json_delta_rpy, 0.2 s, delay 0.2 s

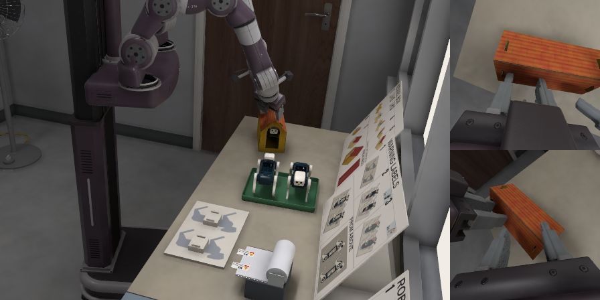R 489 -42 951, 19 62 -76, 81 -54 -23, 52. L 464 55 923, 21 0 -98, 2 -100 0, 40. Base. Camera 346 -1619 1636, -1 88 -47, 100 4 5

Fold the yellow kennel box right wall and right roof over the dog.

{"right": {"position": {"x": -8.2, "y": -25.9, "z": 25.2}, "grip": 0.90}, "left": {"position": {"x": -12.3, "y": 8.0, "z": 21.2}, "rotation": {"roll": 0.1, "pitch": 0.0, "yaw": 0.5}, "grip": 0.85}}
